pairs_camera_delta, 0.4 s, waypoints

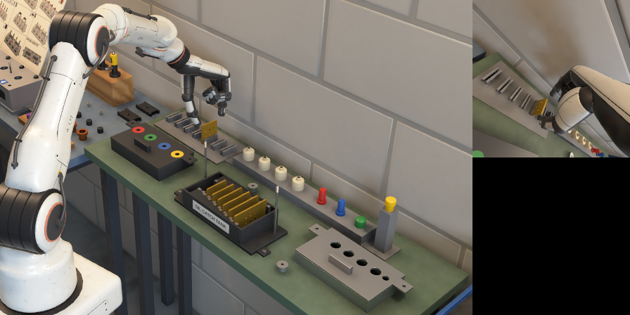R -75 -118 1962, 15 92 37, 74 -35 58, 41, tips 22 23 177, 21 110 178, 9 62 105, -14 57 94, -30 56 84. Base. Camera 1059, 2 -84 -54

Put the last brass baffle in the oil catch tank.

position x=+0 y=+10 z=+7 rotation rx=+0.0 ry=-0.1 rz=+0.0 grip=+1 thumb thumb_x=+0 thumb_y=+0 thumb_z=+0 index index_x=+0 index_y=+0 index_z=+0 middle middle_x=+0 middle_y=+0 middle_z=-1 ring ring_x=+0 ring_y=+0 ring_z=+0 little little_x=+0 little_y=+0 little_z=+0 | base forward=+0 left=+0 turn_left=+0.0
